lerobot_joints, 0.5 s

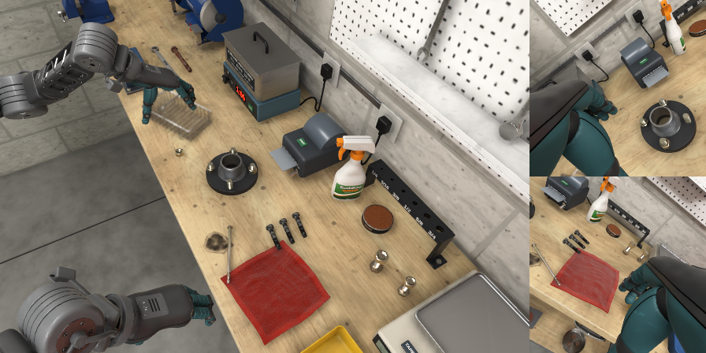R joints 10 103 -4 117 86 -57 31, 492 -424 224, 0 0 -100, 100 0 0, 96, tips 15 -12 123, 20 106 124, 4 92 125, -13 98 123. L joints 70 7 -42 80 27 -101 40, 656 42 249, 0 0 -100, -100 0 0, 96, tips 15 12 123, 21 -106 124, 4 -106 125, -13 -107 122. Torso joints 364. Base. Camera 522 -674 865, 31 55 -78, 88 -48 1
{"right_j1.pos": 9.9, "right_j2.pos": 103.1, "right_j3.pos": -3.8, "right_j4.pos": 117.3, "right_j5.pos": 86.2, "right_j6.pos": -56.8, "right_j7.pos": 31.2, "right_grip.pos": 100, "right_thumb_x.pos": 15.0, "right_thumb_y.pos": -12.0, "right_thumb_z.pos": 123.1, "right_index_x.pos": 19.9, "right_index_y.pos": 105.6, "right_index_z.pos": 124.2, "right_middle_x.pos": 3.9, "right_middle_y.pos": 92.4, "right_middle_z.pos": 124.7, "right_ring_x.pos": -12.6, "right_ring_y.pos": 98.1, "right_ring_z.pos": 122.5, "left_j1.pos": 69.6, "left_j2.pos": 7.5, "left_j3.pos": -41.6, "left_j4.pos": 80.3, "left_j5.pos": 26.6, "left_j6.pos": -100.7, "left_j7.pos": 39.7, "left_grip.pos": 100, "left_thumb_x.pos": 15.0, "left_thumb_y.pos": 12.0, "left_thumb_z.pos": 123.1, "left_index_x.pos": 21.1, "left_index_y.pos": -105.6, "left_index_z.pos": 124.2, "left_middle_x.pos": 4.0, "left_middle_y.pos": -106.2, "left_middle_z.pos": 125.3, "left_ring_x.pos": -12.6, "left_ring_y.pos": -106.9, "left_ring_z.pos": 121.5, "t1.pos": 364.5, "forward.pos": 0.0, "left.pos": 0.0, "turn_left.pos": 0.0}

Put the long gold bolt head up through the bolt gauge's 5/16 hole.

{"right_j1.pos": 9.9, "right_j2.pos": 103.1, "right_j3.pos": -3.8, "right_j4.pos": 117.3, "right_j5.pos": 86.2, "right_j6.pos": -56.8, "right_j7.pos": 31.2, "right_grip.pos": 75, "right_thumb_x.pos": 14.9, "right_thumb_y.pos": -12.0, "right_thumb_z.pos": 123.1, "right_index_x.pos": 15.4, "right_index_y.pos": 105.7, "right_index_z.pos": 124.1, "right_middle_x.pos": 6.0, "right_middle_y.pos": 43.3, "right_middle_z.pos": 76.9, "right_ring_x.pos": -9.9, "right_ring_y.pos": 38.8, "right_ring_z.pos": 68.8, "left_j1.pos": 69.6, "left_j2.pos": 7.4, "left_j3.pos": -41.6, "left_j4.pos": 80.3, "left_j5.pos": 26.6, "left_j6.pos": -100.7, "left_j7.pos": 39.7, "left_grip.pos": 100, "left_thumb_x.pos": 15.0, "left_thumb_y.pos": 12.0, "left_thumb_z.pos": 123.1, "left_index_x.pos": 21.1, "left_index_y.pos": -105.6, "left_index_z.pos": 124.2, "left_middle_x.pos": 4.0, "left_middle_y.pos": -106.2, "left_middle_z.pos": 125.3, "left_ring_x.pos": -12.6, "left_ring_y.pos": -106.9, "left_ring_z.pos": 121.5, "t1.pos": 364.5, "forward.pos": 0.0, "left.pos": 0.0, "turn_left.pos": 0.0}
